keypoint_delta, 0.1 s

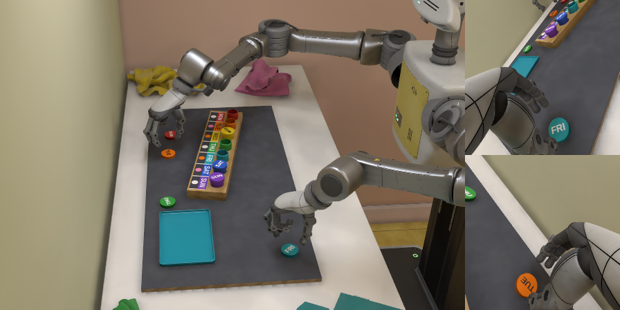R -187 945 1557, 0 100 0, -87 1 -49, 49, tips 13 18 134, 26 83 136, 6 83 135, -11 43 71. L 138 945 1131, 0 100 0, 87 0 -50, 49, tips 13 -18 134, 25 -84 136, 7 -83 135, -11 -44 71. Base. Camera 1015, 0 54 84, 100 0 0

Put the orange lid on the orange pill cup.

R500512500504500502496500498t500499501i500501500m501501500r500500500 L500512500504500498496500502t500500500i500500500m500500500r500500500 B500500500
